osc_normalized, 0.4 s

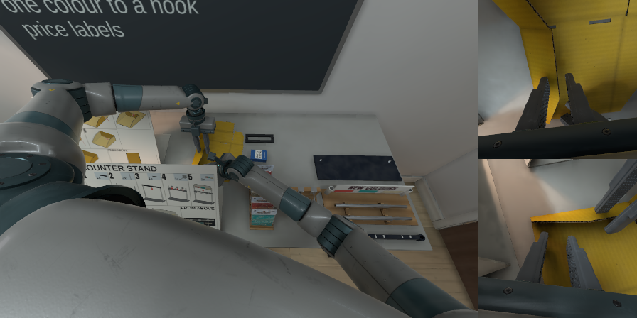R 411 311 19, 8 69 -72, 99 -12 0, 30. L 490 350 42, -18 -9 -98, 28 -96 3, 26. Base. Head 23 60. Camera 115 26 782, 46 19 -87, 38 -92 0

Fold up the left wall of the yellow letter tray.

[-0.001, 0.002, 0.000, 0.000, 0.000, 0.000, 0.53, -0.011, 0.018, 0.178, 0.018, 0.004, 0.002, 0.59, 0.000, 0.000, 0.000, 0.000, 0.000]
